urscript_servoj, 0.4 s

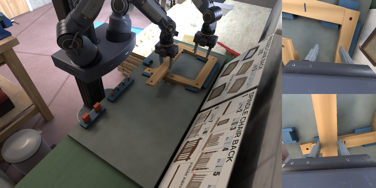R joints -45 55 -11 93 -14 41 -43, 433 78 84, 9 2 -100, 100 2 9, 46. L joints 13 47 18 78 -38 62 -71, 565 243 103, 0 0 -100, 100 0 0, 60. Torso joints 527. Base. Camera 752 -663 719, -37 56 -74, 84 54 0
servoj([-0.7935, 0.9622, -0.1997, 1.6279, -0.2368, 0.7110, -0.7488]) # right
rq_move(149) # right
servoj([0.2334, 0.8252, 0.3155, 1.3597, -0.6671, 1.0784, -1.2354]) # left
rq_move(117) # left
set_torso([0.527])
set_base([0.000, 0.000, 0.0000])

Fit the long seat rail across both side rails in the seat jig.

servoj([-1.0059, 1.0443, -0.1884, 1.5764, -0.2072, 0.7229, -0.5327]) # right
rq_move(172) # right
set_base([0.000, 0.000, -0.0003])
